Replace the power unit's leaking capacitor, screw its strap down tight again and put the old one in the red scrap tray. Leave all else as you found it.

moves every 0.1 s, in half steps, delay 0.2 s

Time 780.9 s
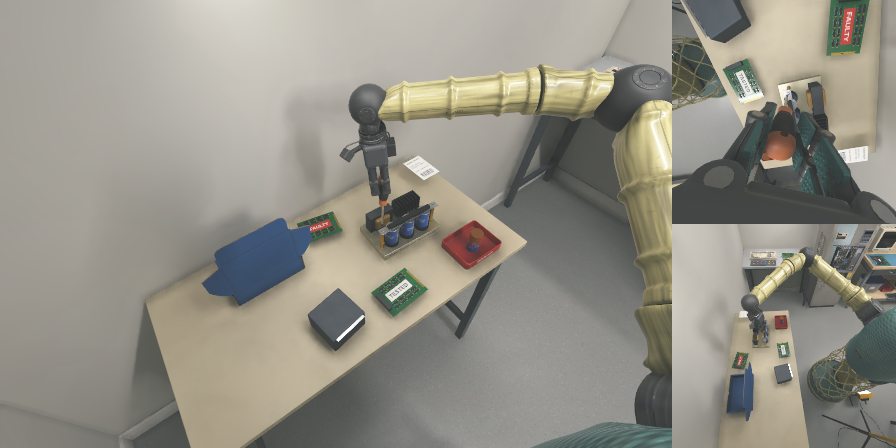C550 R514662417512599498489504599031e624595394

R506500492500392500500e524512500
R507498494500392500500e529514500
R509498495500394500500e531514499
R508498497500396500500e534514498
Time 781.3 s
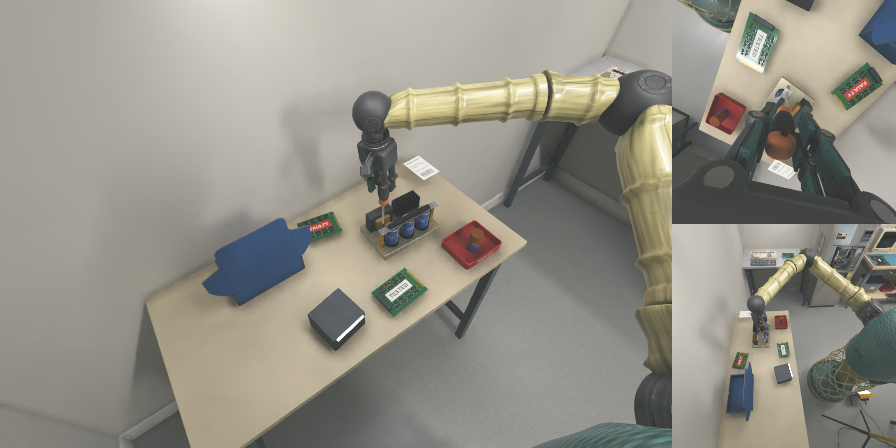C550 R515662416510599507419504559031e628598394

R507498499500398500500
R507500499500416500500
R504500500500456500500
R500498500500486500500
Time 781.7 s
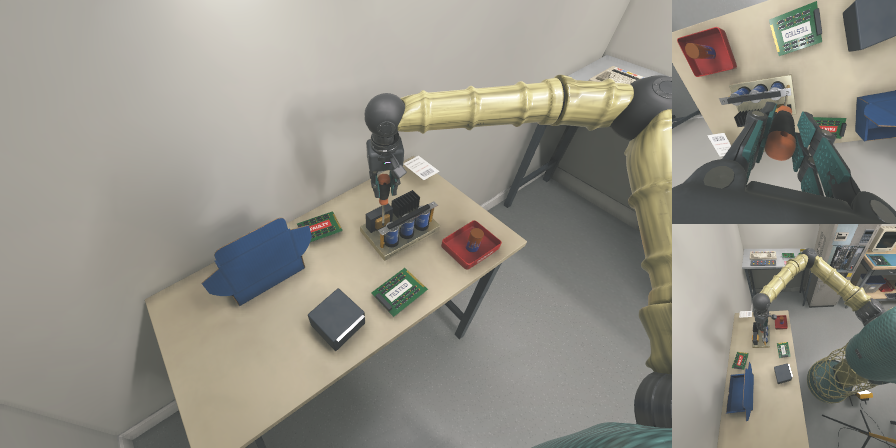C550 R517662415502599512401504483031e635601394

hold
hold
hold
R499516497502508501500
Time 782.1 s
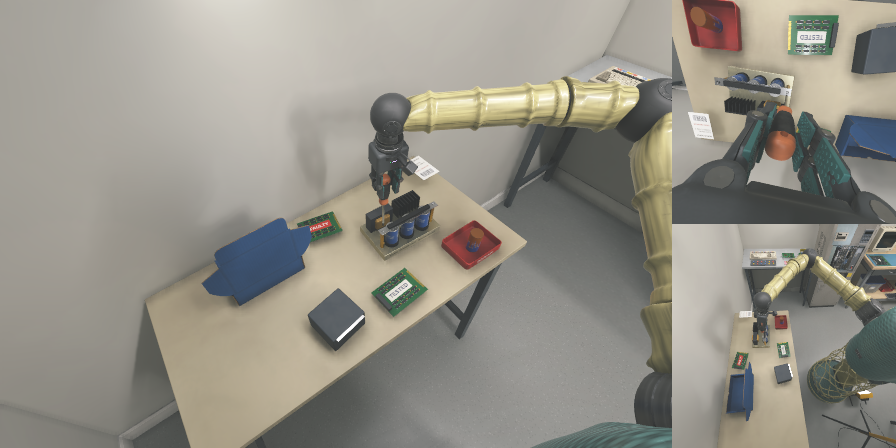C550 R517662415499599512407503464031e637602394

R499532497502516501500
R499534497
R499524497500510500500
R495512496500544500500e485504504
